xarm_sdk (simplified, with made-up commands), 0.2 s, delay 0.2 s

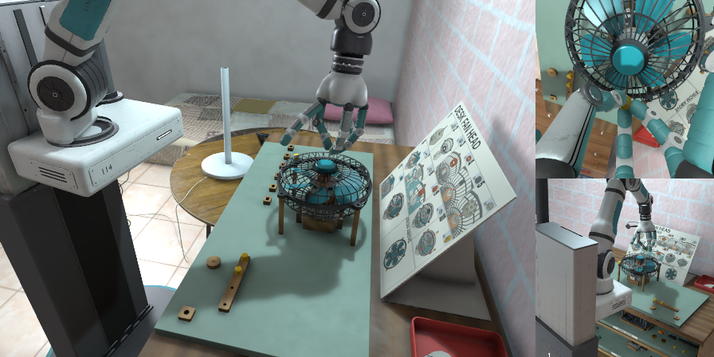R 566 183 224, -3 -20 -98, 93 -36 4, 7, tips 0 -10 144, 111 -36 130, 7 10 145, -7 10 145, -111 -36 130. Base. Camera 731 -505 567, -35 78 -52, 91 41 0
arm.set_servo_cartesian([566.0, 183.0, 223.9, 177.4, 11.7, 68.4])
arm.set_gripper_position(38)
arm.move_thumb(0.0, -9.6, 144.0)
arm.move_index(110.5, -35.9, 130.1)
arm.move_middle(7.3, 10.3, 144.9)
arm.move_ring(-7.4, 10.1, 145.3)
arm.move_little(-111.1, -36.0, 129.6)
base.move(0.0, 0.0, 0.0)

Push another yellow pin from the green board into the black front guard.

arm.set_servo_cartesian([600.2, 275.7, 221.8, 176.1, 11.9, 69.7])
arm.set_gripper_position(171)
arm.move_thumb(0.0, 24.4, 111.0)
arm.move_index(110.8, -36.1, 129.7)
arm.move_middle(-13.8, -18.7, 113.9)
arm.move_ring(14.6, -19.0, 113.4)
arm.move_little(-111.7, -36.2, 129.0)
